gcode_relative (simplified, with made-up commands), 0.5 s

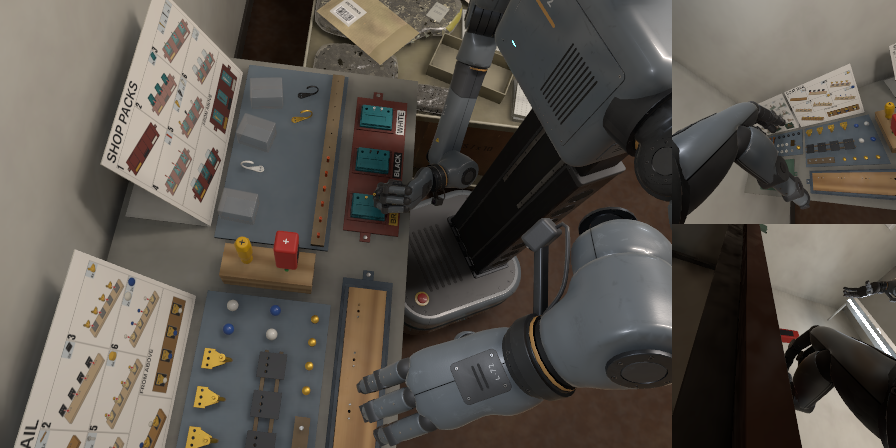R 331 -53 39, 89 -43 -15, 44 72 54, 0, tips 17 39 107, 24 49 109, 6 44 68, -13 41 61. L 500 348 557, 0 0 -100, -100 0 0, 96, tips 17 13 122, 29 -106 123, 6 -107 125, -18 -107 121. Base. Camera 628 347 1097, -17 -32 -93, -94 34 6

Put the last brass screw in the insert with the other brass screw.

T1 G91 G1 X-0.2 Y0.5 Z-2.4
